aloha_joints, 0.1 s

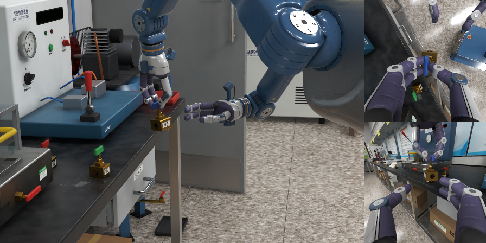R joints 89 -7 52 95 -86 -55, 620 76 119, -1 100 0, 100 1 0, 57, tips 0 -38 146, 12 37 146, -12 37 146. L joints 133 0 84 13 -40 4, 643 190 170, 15 -14 -98, -96 -25 -11, 2, tips 0 12 144, 12 -7 146, -12 -6 146. Torso joints 789. Camera -739 1009 561, 81 -53 -27, -55 -84 -2
[2.320, -0.004, 1.472, 0.232, -0.693, 0.078, 0.01, 0.000, 0.012, 0.144, 0.012, -0.007, 0.146, -0.012, -0.006, 0.146, 1.557, -0.125, 0.913, 1.666, -1.499, -0.952, 0.45, 0.000, -0.038, 0.146, 0.012, 0.037, 0.146, -0.012, 0.037, 0.146, 0.789]

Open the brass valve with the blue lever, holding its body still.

[2.347, -0.055, 1.499, 0.373, -0.760, -0.160, 0.00, 0.000, -0.018, 0.125, 0.012, 0.017, 0.132, -0.012, 0.017, 0.132, 1.559, -0.125, 0.916, 1.667, -1.498, -0.953, 0.46, 0.000, -0.038, 0.146, 0.012, 0.037, 0.147, -0.012, 0.037, 0.147, 0.789]
